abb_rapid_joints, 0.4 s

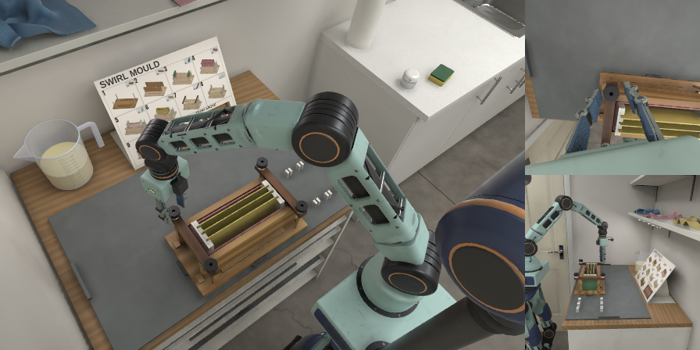R joints -28 38 7 85 -6 57 15, 502 301 166, 1 -1 -100, 37 -93 1, 48. Torso joints 447. Base. Camera 0 470 1052, 42 -39 -82, -60 -80 8
MoveAbsJ [-28.3,37.6,6.9,85.3,-5.9,57.3,15.5], vmax, fine, tool0;
g_MoveTo 48.3;
Set_torso [447.2];
Set_base [0.0,0.0,0.0];

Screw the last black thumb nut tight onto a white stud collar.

MoveAbsJ [-20.8,38.9,18.0,85.0,-14.0,58.4,-27.9], vmax, fine, tool0;
